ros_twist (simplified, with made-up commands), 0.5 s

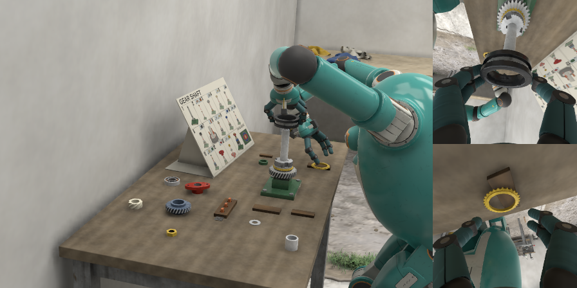R 285 -245 53, -57 9 -82, -28 -96 9, 79, tips 0 -49 145, 12 47 146, -12 47 146. L 381 1 249, -2 -58 -81, 99 11 -10, 74, tips 0 48 146, 12 -42 147, -12 -43 147. Camera 60 1807 766, 28 -91 -32, -95 -30 3

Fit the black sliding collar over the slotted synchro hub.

right_twist: {linear: {x: 0.000, y: 0.000, z: 0.000}, angular: {x: 0.00, y: 0.00, z: 0.00}}
right_gripper: {position: 0.079}
right_thumb: {thumb_x: 0.000, thumb_y: 0.000, thumb_z: 0.000}
right_index: {index_x: 0.000, index_y: 0.000, index_z: 0.000}
right_middle: {middle_x: 0.000, middle_y: 0.000, middle_z: 0.000}
left_twist: {linear: {x: 0.000, y: 0.000, z: -0.089}, angular: {x: 0.02, y: 0.00, z: 0.00}}
left_gripper: {position: 0.059}
left_thumb: {thumb_x: 0.000, thumb_y: 0.000, thumb_z: 0.000}
left_index: {index_x: 0.000, index_y: 0.000, index_z: 0.000}
left_middle: {middle_x: 0.000, middle_y: 0.000, middle_z: 0.000}
